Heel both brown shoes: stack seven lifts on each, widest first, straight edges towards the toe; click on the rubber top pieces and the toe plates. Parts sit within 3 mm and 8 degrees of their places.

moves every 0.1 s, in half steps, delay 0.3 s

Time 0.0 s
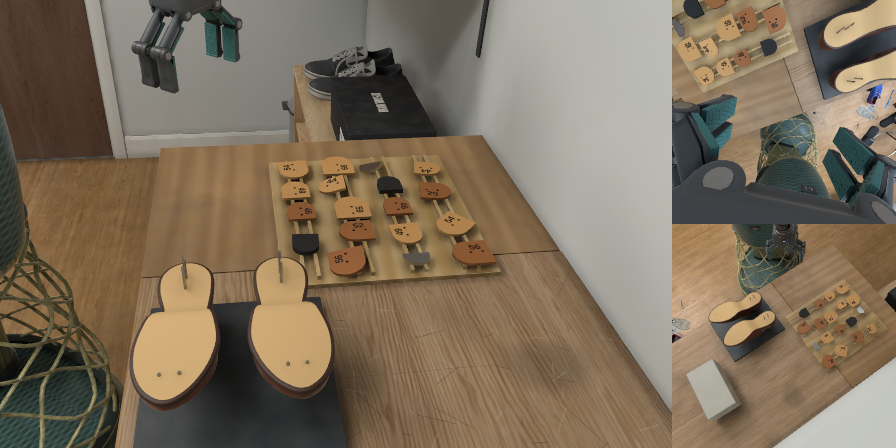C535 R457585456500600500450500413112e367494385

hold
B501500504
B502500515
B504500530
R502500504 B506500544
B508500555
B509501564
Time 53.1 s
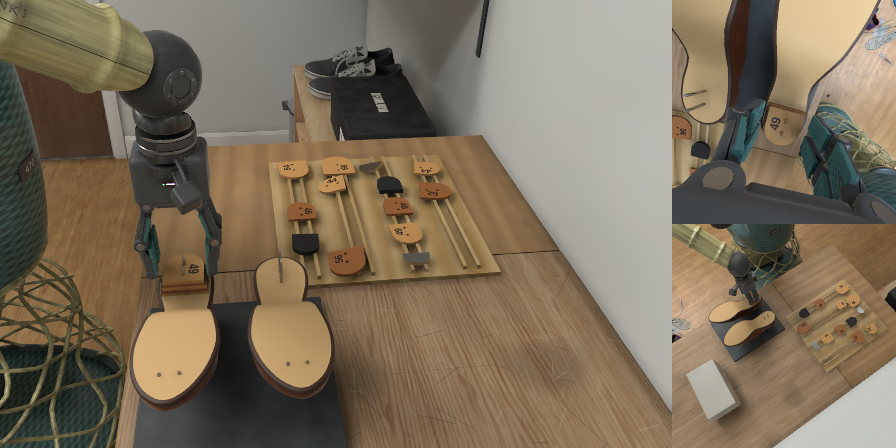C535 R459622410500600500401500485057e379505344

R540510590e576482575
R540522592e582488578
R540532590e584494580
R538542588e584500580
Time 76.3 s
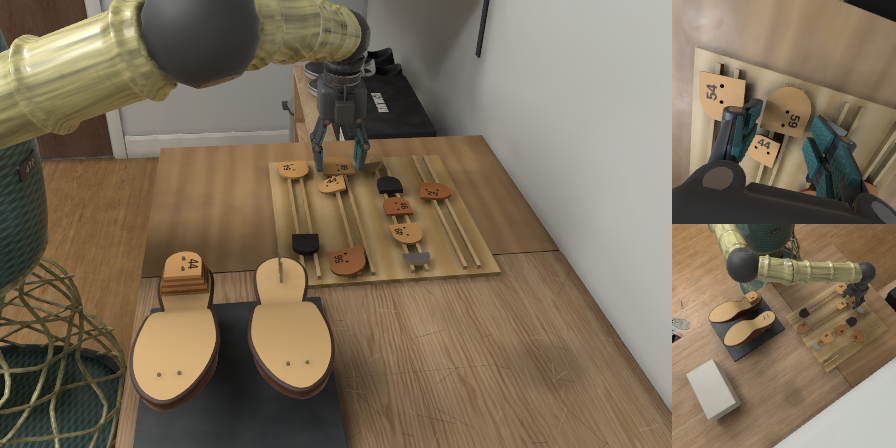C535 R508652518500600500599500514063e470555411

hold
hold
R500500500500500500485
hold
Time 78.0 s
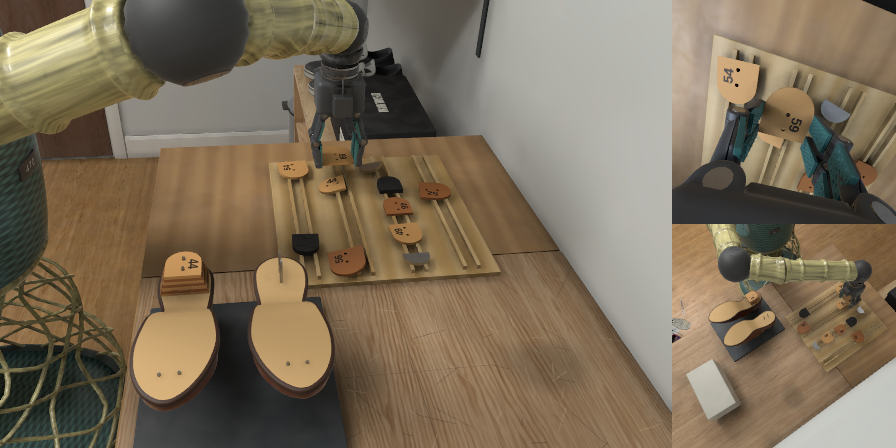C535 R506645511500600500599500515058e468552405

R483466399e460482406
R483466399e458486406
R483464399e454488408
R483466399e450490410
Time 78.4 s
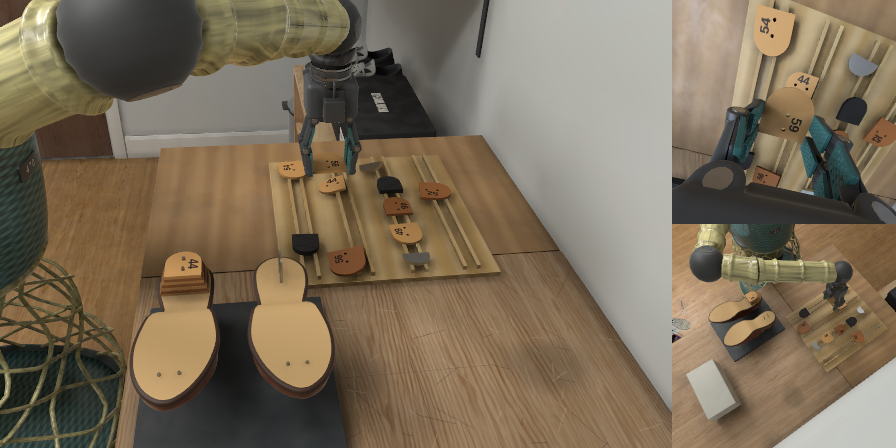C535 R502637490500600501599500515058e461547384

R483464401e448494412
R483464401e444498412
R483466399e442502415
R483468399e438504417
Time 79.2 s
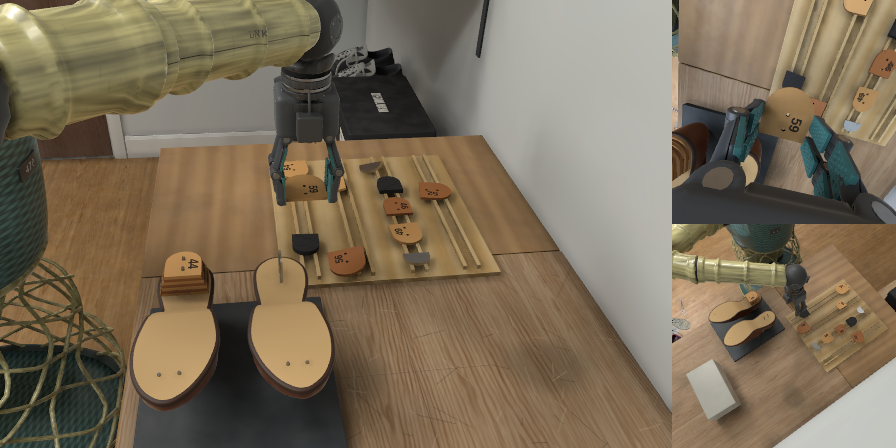C535 R494622445500600501599500515058e437545344

R487498427e452520448
R489502436e460520458
R492502446e466520464
R494504458
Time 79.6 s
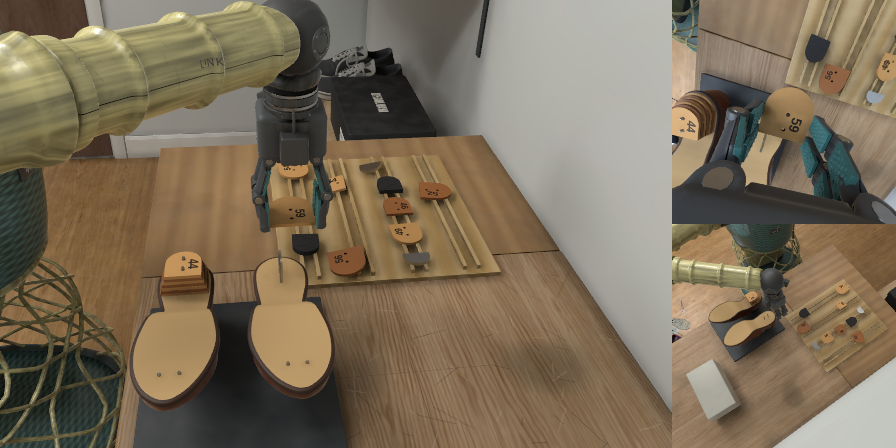C535 R490619423500600501599500515058e421550326

R495506468
R497506480
R500506490
R500504498
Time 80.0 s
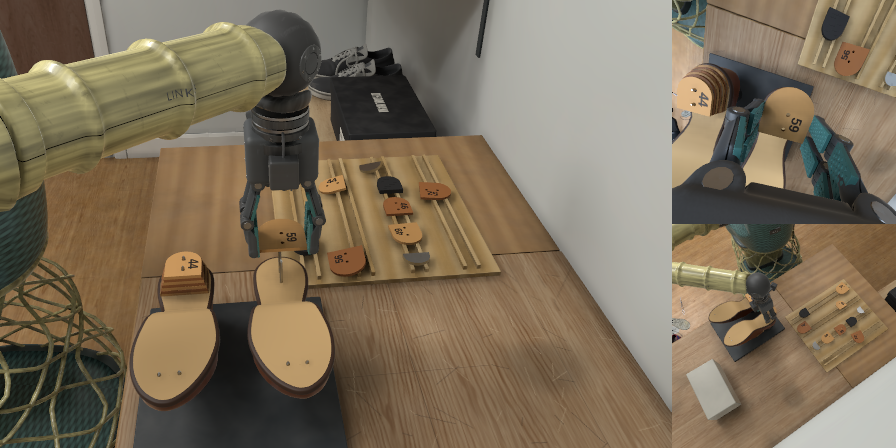C535 R489620414500600500599500515058e415553320

hold
hold
R500506500
R500512500
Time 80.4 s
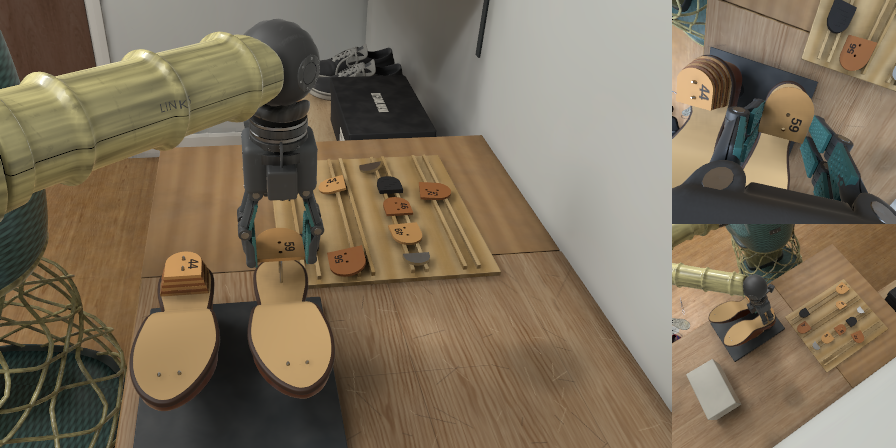C535 R488622412500600500599500515058e414555318

R500512500
R500510502
R500516502
R500526502
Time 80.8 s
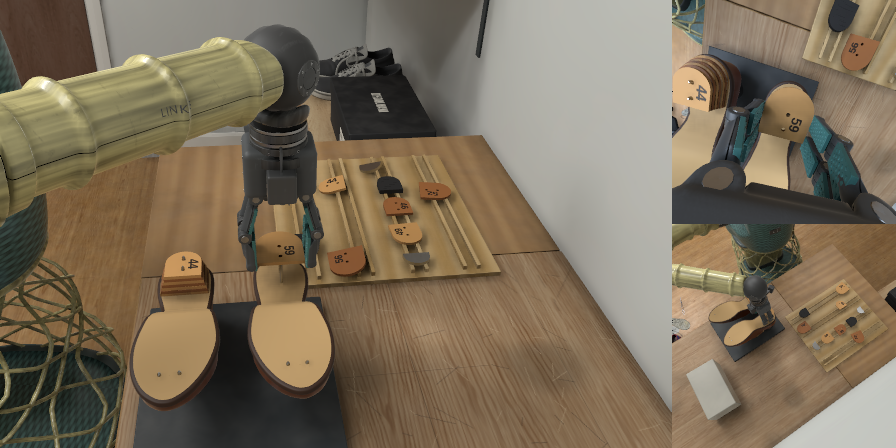C535 R488623411500600500599500515058e414555318

R500532500
R498532500e506516496
R498526500e504516494
R500518500
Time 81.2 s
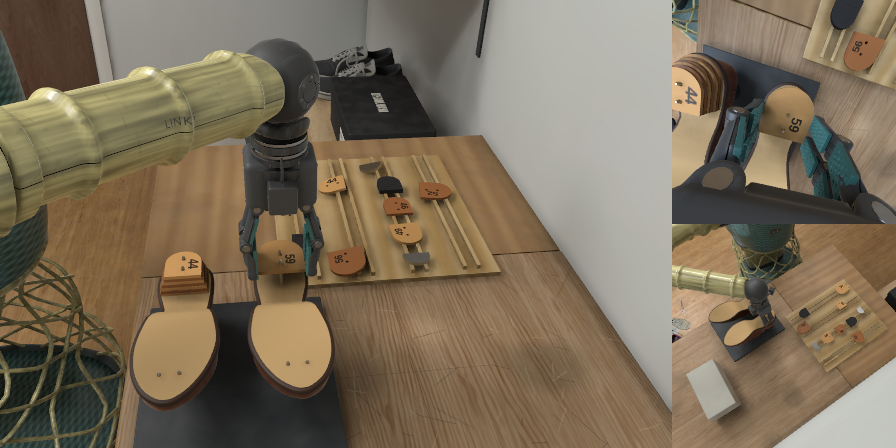C535 R489627412500600500599500515058e414556318

R500508500
hold
hold
R500500500500502498513
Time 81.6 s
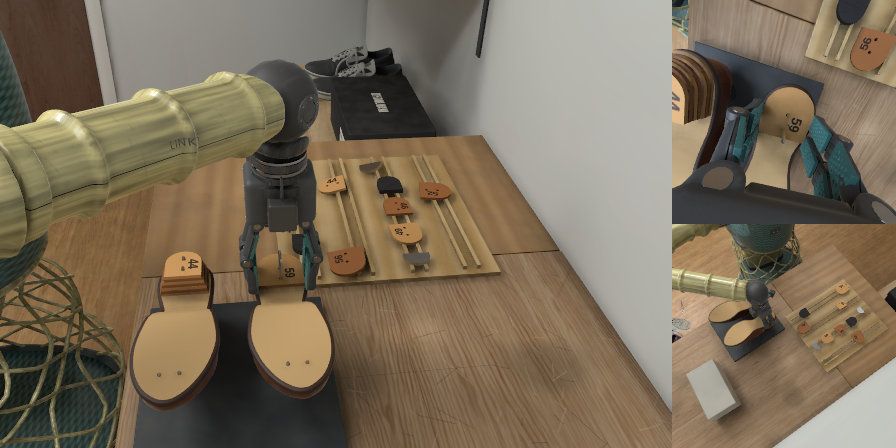C535 R488632412500600500599500515058e416559318

R500498500
R500490500
R500480500
R502466504500498500500
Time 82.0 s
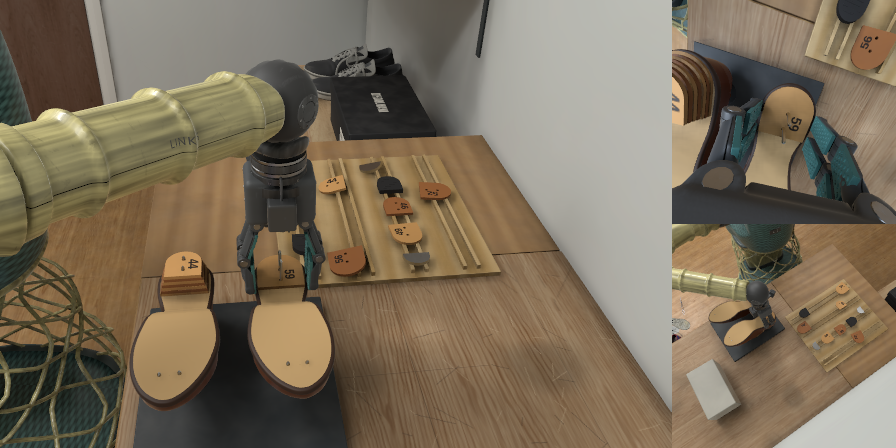C535 R488632412500600500599500514071e416558318

R504452510500492500500
R509452524498480500500e513480519
R518460535496468500500e529480531
R528476553494456498500e546478544
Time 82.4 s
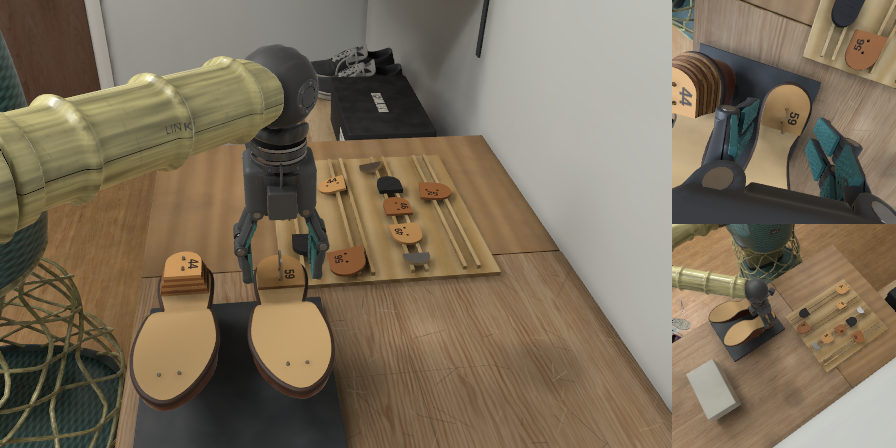C535 R489627412500600500599500516072e415557318

R535494566492446496500e559482555
R537512574494442496500e565490561
R538528576496442496500e563498557
R535548568496442494500e560512549
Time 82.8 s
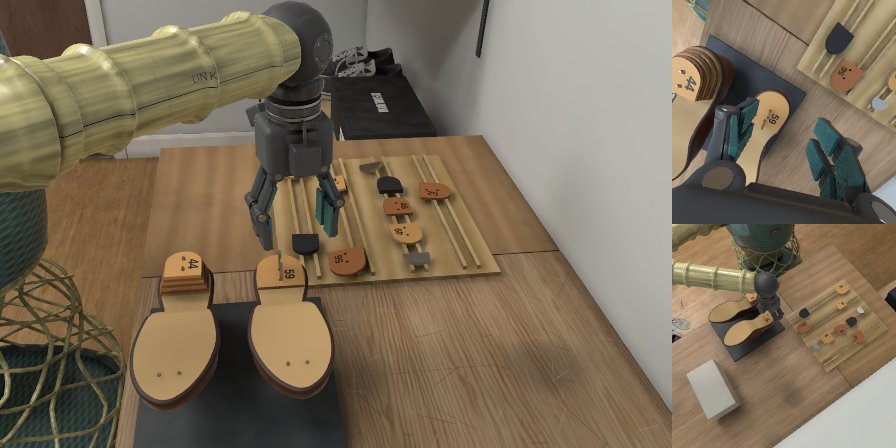C535 R494620421502600497591500542071e421552325

R531566561496442492500e554524542
R526572549498442492500e543530530
R522566541498442492500e537534520
R518556535500444492500e529532513
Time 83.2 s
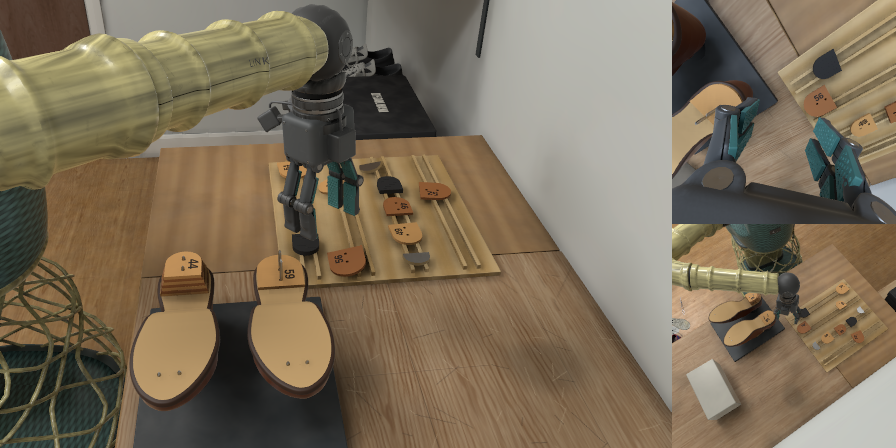C535 R502627437507600494563501578071e435551337

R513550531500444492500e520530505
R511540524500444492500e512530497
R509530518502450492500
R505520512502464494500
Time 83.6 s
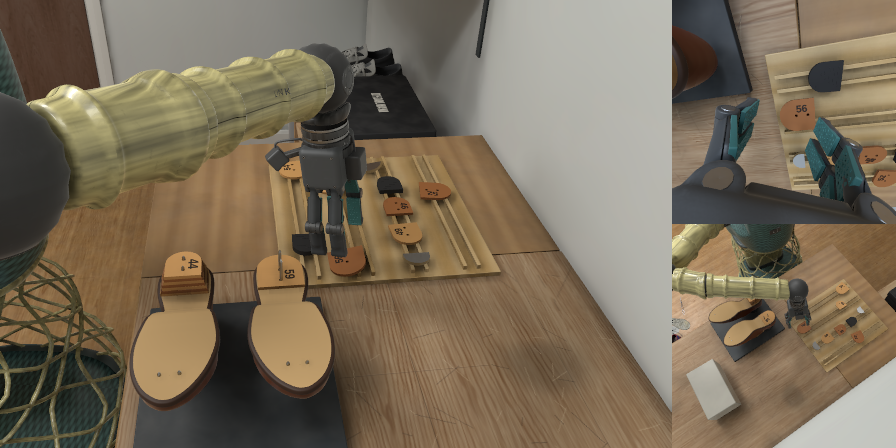C535 R507643446515599497519500598071e445560344

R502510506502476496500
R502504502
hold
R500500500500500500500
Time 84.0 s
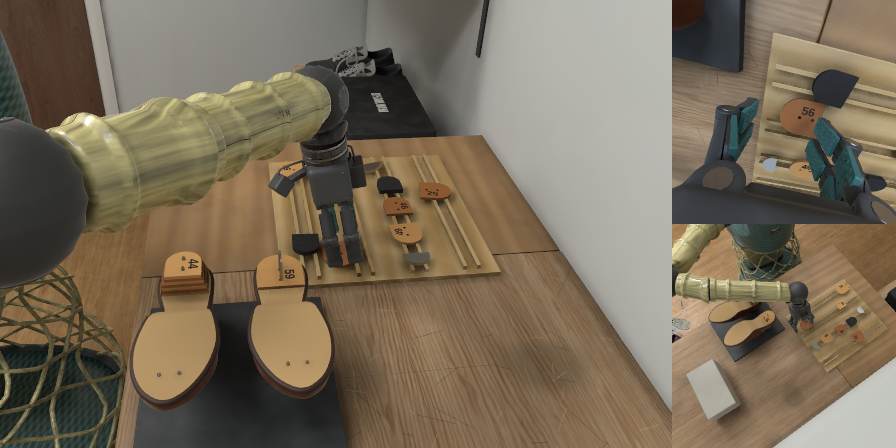C535 R509647449519598502491500600071e446563343

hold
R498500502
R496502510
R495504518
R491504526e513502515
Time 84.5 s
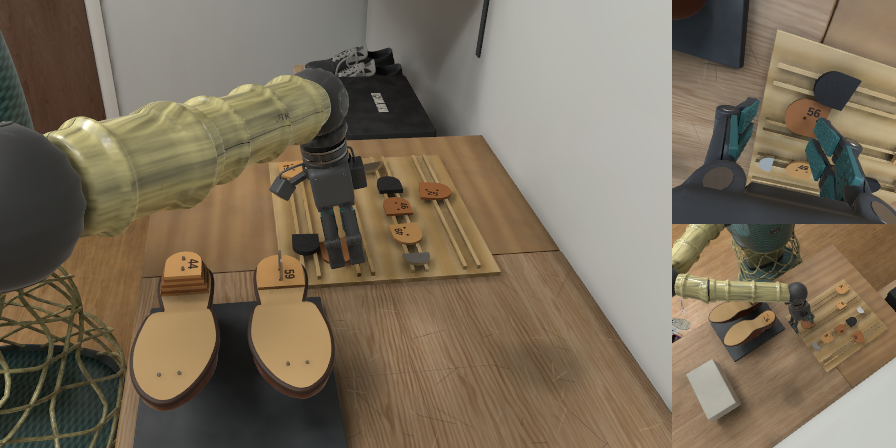C535 R509648449520598503488500599071e446564343

R487506529500498502500e517504521
R489506525498496504500e515502517
R495502516498496504500
hold
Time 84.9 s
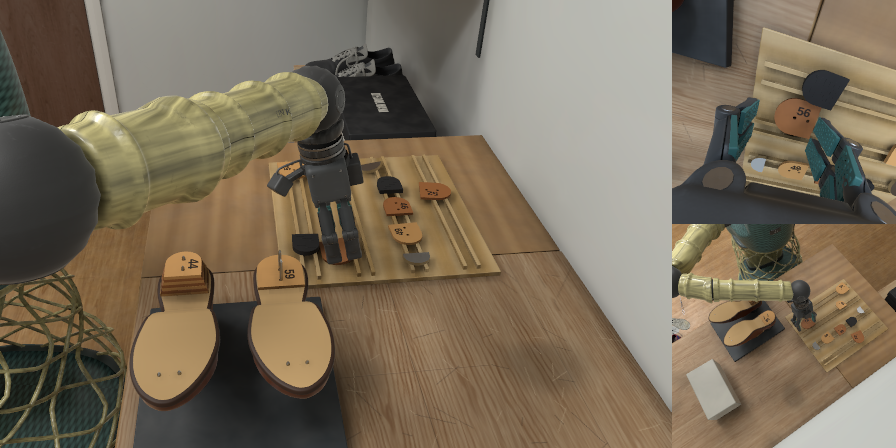C535 R507648453519598503488500599071e448563345

R498498502
hold
hold
R502508500500498500500
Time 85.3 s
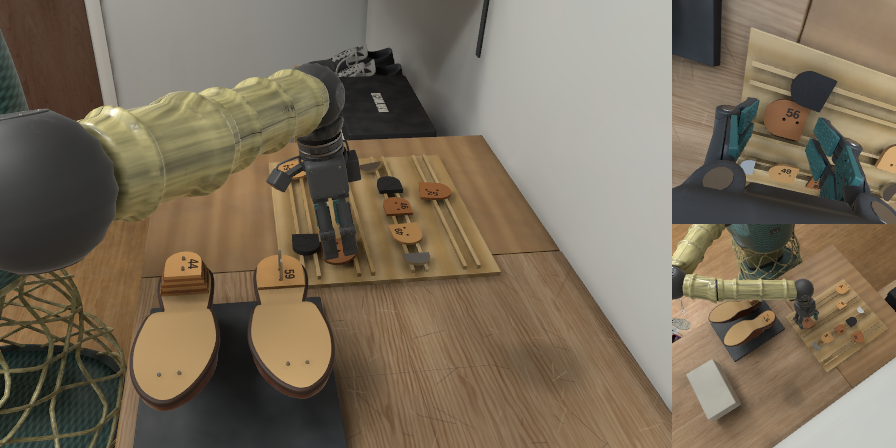C535 R506649456517598502485500599071e450564348

R504518500
R504524502
R504524502
R502520500
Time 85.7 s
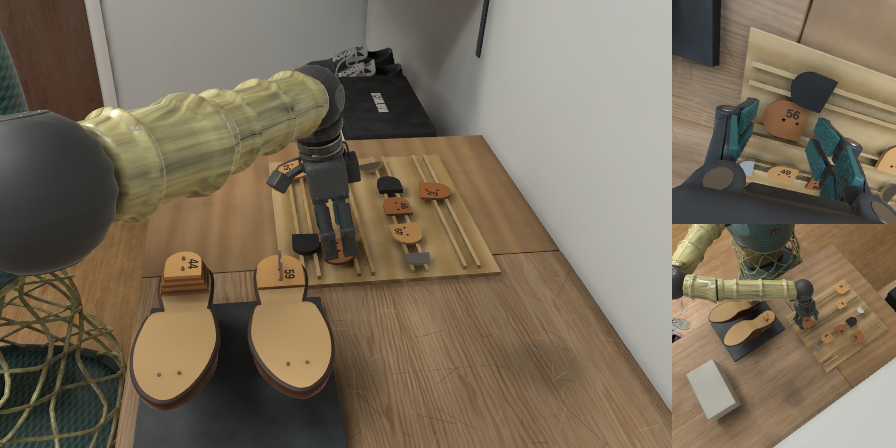C535 R507651456517598503485500599071e451564348

R502512500
R500504502
hold
R500500500500500500478
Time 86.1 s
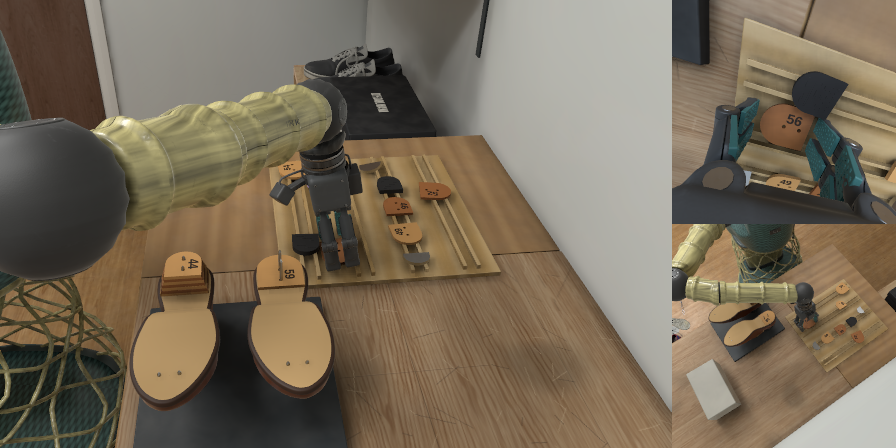C535 R507655456517599502485500599072e452566349

R500500500
hold
hold
hold
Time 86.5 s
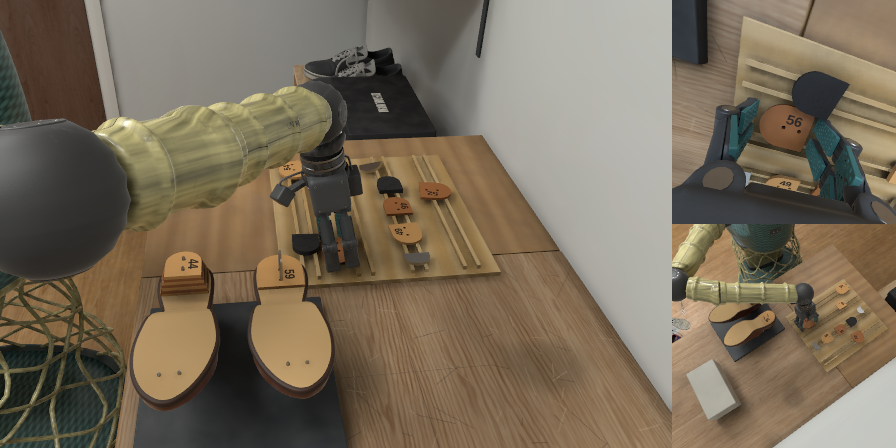C535 R507655456517598503485500599067e452566349

hold
R498492500
R496482500e496496496
R494470498500504500500e492492492
R494466494500510500500e490484494
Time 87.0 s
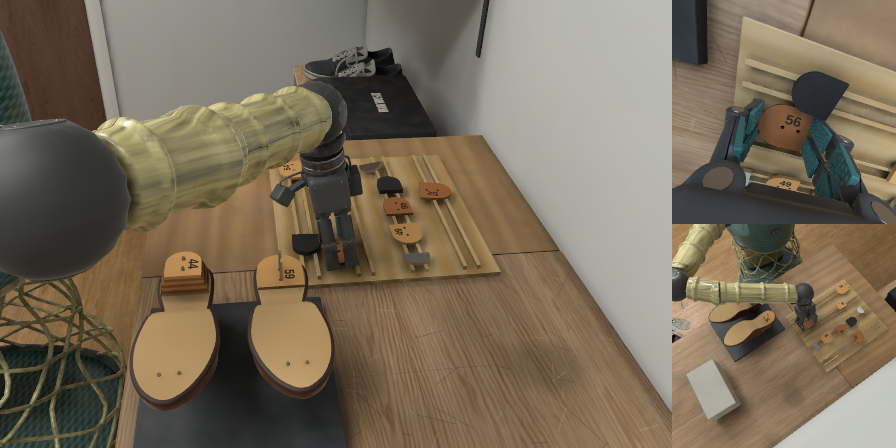C535 R507655456517599503485500599059e452566349

R493464488498524502500e490478498
R491466486498540502500e490474502
R491468484500554504500e488472501
R491468482500560504500e490472504
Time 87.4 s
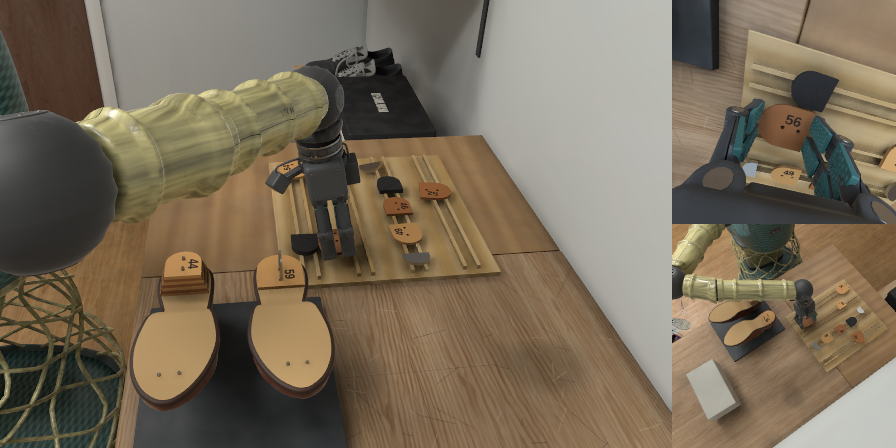C535 R506649455517598502491500600059e450564348

R493468480500564504500e488470503
R491470480500564504500e488474503
R491470478500562504500e488478501
R491470478500562502500e486476499
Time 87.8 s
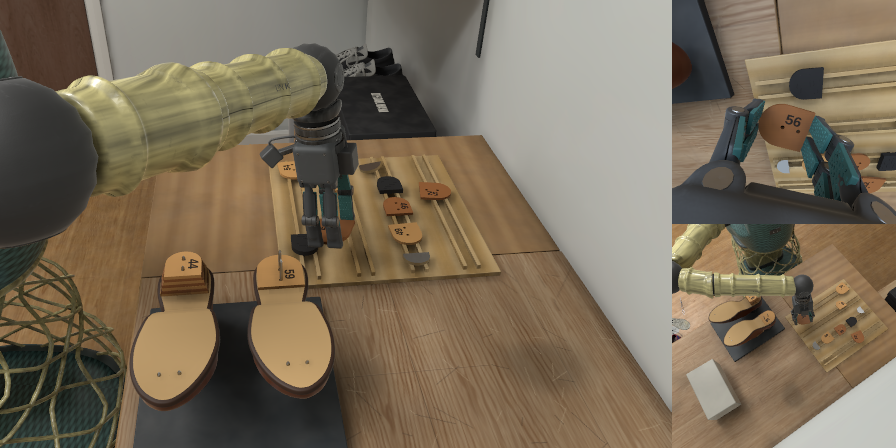C535 R504641451513599495538500592059e447556348

R491470480502564502500e484474497
R491470480502564502500e484478495
R493470478502564502500e482478493
R491472478502564502500e480478493
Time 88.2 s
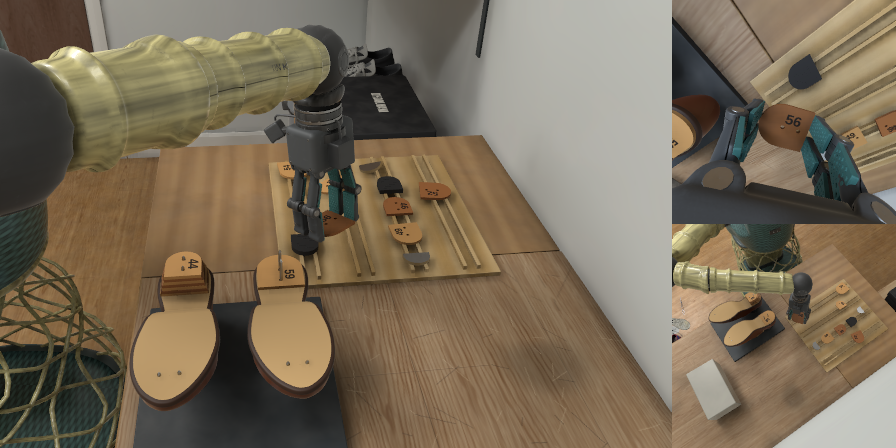C535 R502635447509599491573500569059e444552348

R491470480504562502500e478480491
R491472478504562502500e477482487
R491474476502564500500e475480485
R489476476502564500500e473482483
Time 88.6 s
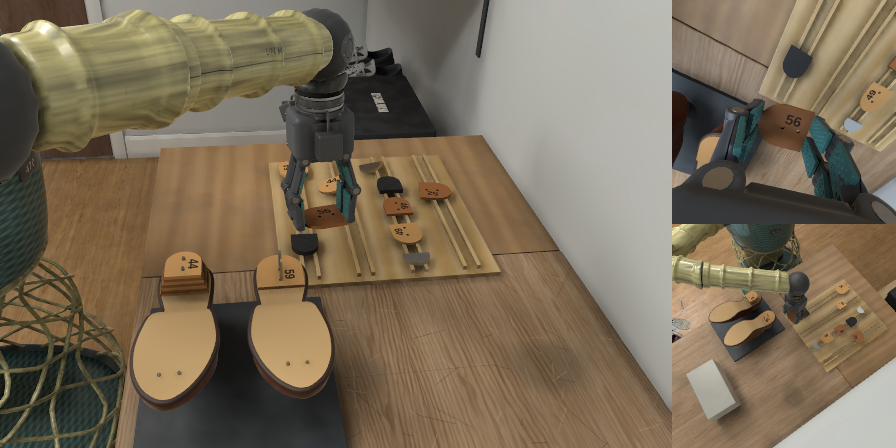C535 R500629442503600491597500526059e440547346

R487478475504564500500e469484481
R487480471504562500500e467484477
R487484469502562500500e467486477
R487488469502564498500e467488477
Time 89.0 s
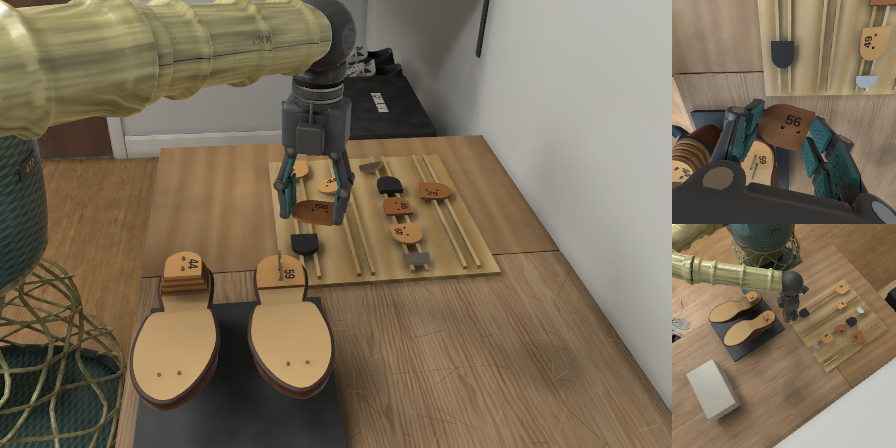C535 R498623437499600494597500477059e434543343

R487492469502564498500e465490476
R485494469502562498500e465490476
R484498467502562498500e463490476
R484498467500562498500e463490478
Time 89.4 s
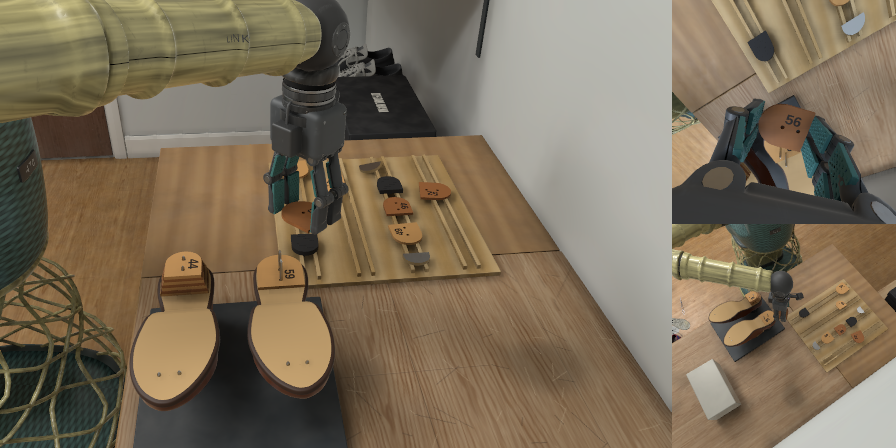C535 R495620430498600497575500434059e427540338

R484500467500558498500e465492478
R485502469500550496500e467494477
R487504471500534498500
R487506473500518500500
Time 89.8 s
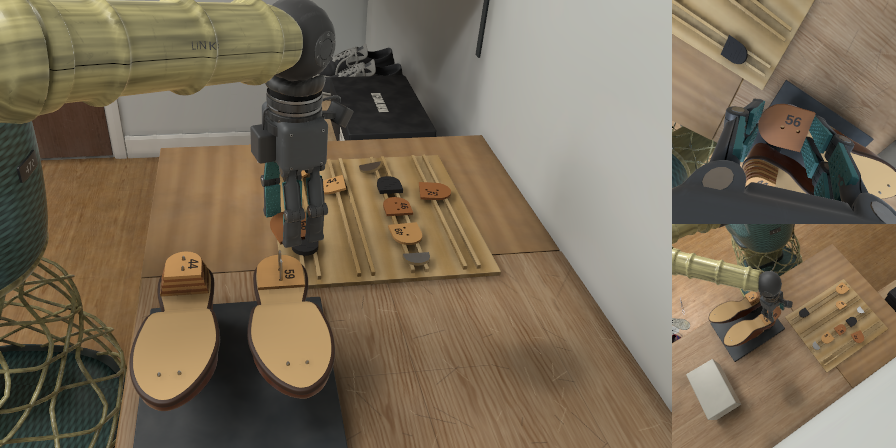C535 R491620421499600500531500405059e417538331

R493506482
R496506492
R498504498
R500502500
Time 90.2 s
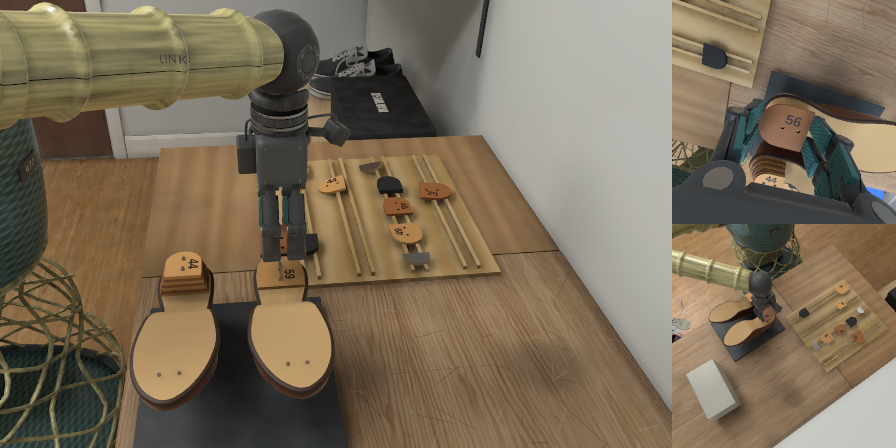C535 R488621416500600500515500401059e412538327

hold
hold
R500506502500502500500
R498512504
R498512502
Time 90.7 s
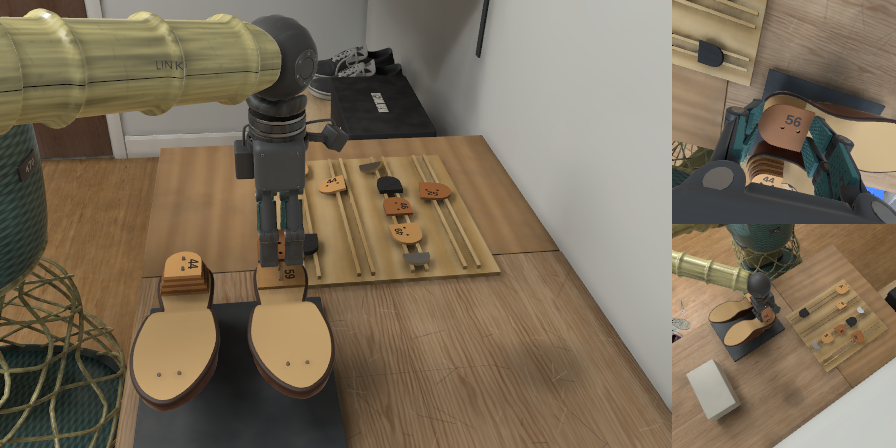C535 R488622415500600500515500401059e411539327

R500510500
R500508500
R500510500
R500508500
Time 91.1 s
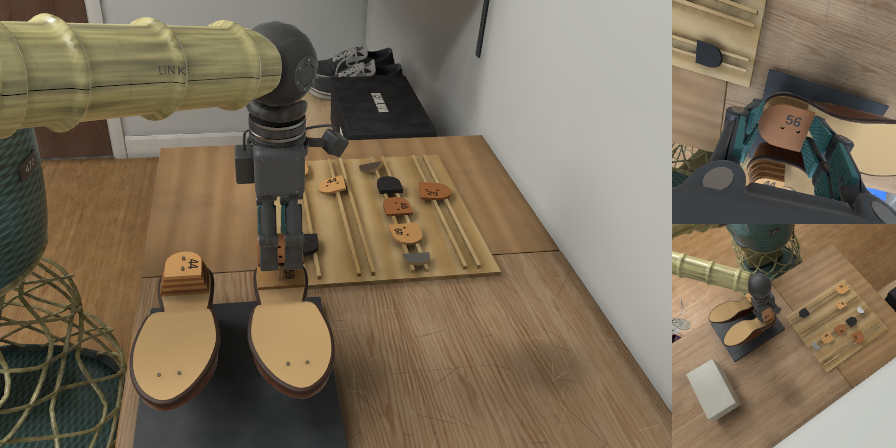C535 R488624416500600500514500401059e412539327

hold
hold
R500506500
R500514500e504510498
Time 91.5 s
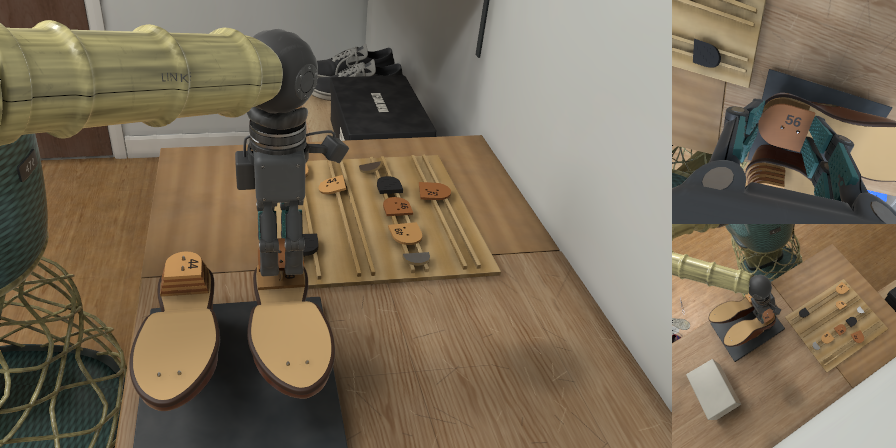C535 R488626416500600500514500401059e413539327

R500522500e506512496
R500526500e506510498
R500520500e506506500
R498514500
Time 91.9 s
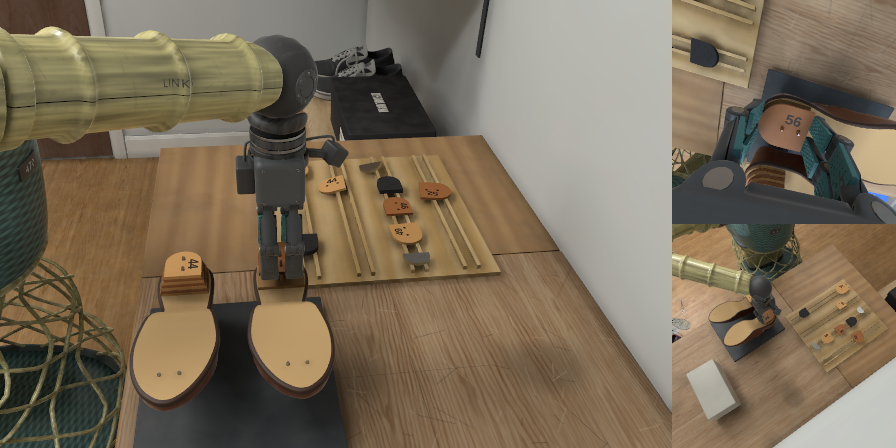C535 R488628416500600500514500401059e413540327

hold
hold
hold
R500500500500500500514
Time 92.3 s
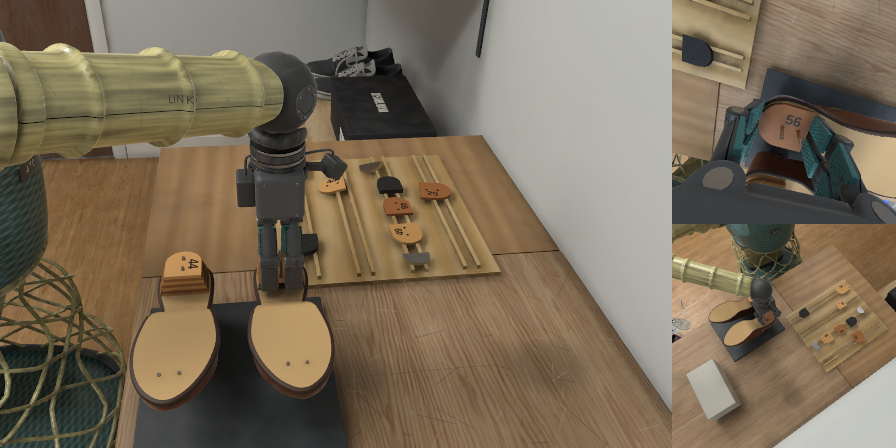C535 R488632416500600500514500401059e414542327

hold
hold
hold
R500494502
R500486502
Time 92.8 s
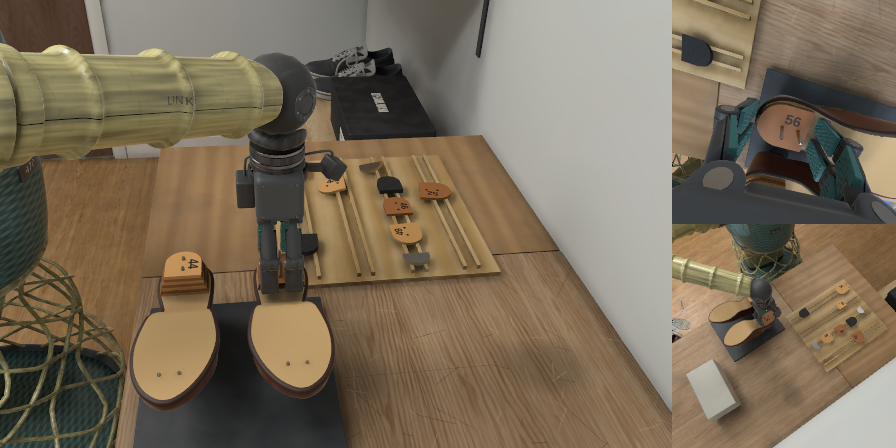C535 R488632415500600500514500401074e414542326

R500472504500500500491
R500456508500498500500
R499452520500490500500e498484510
R498458536500480500500e511486518
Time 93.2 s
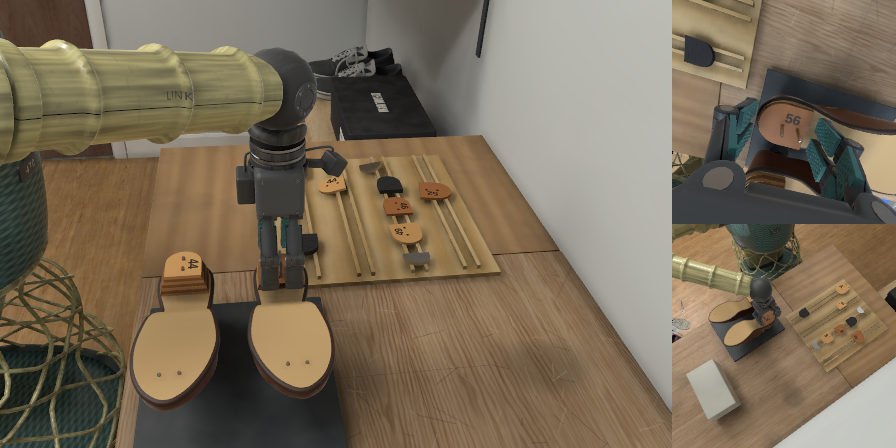C535 R488630416500600500514500401074e414541327

R499474556498472500500e525482531
R498488578500466500500e542482546
R496504594500462500500e553486556
R497514600500462500500e561488565
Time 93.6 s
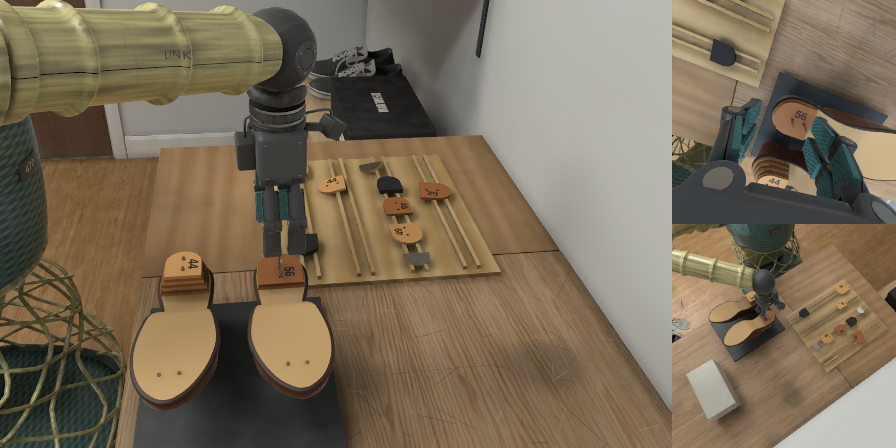C535 R488620423500600500528500404064e416537331

R497524604500462500500e565494569
R497530604502462500500e565500571
R497534602502460500500e563504573
R497534602502460500500e564508575
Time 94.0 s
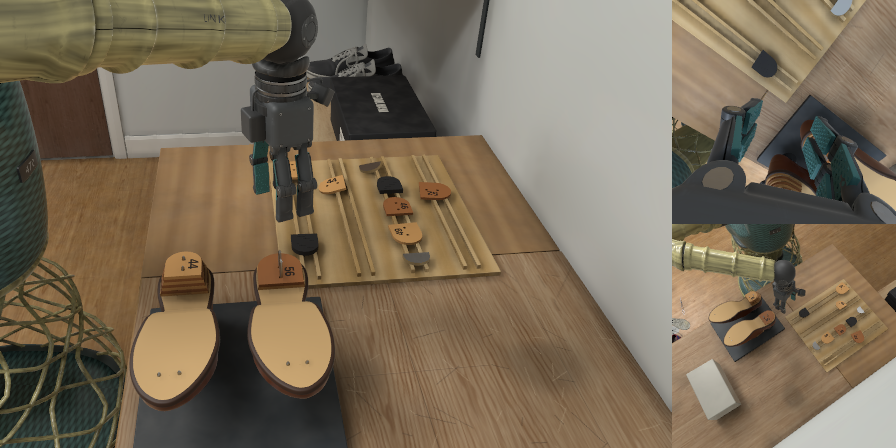C535 R487622442500600499551499414064e425534341

R497536604502462500500e564514579
R497536604502462500500e562518581
R497536602502462500500e558520583
R495536602502460500500e554522586
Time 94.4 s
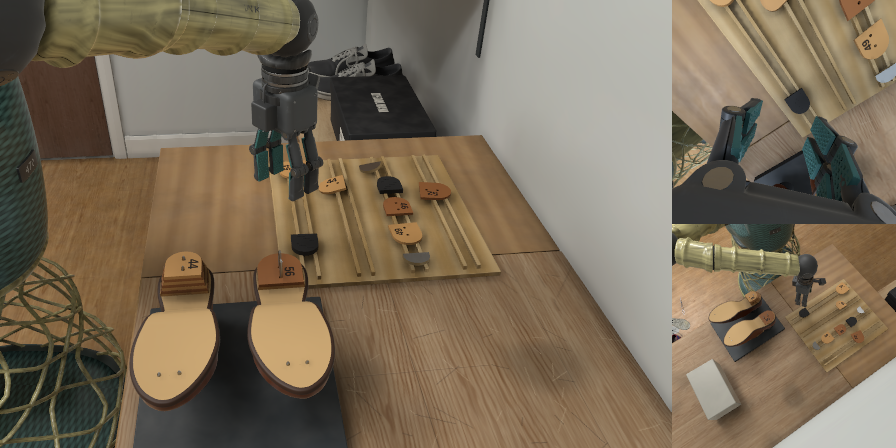C535 R487629465500600499574500433064e440534358

R497536602502460500500e550526586
R497534600502462500500e548530586
R496532594502462498500e542530582
R498530586502462498500e535530574
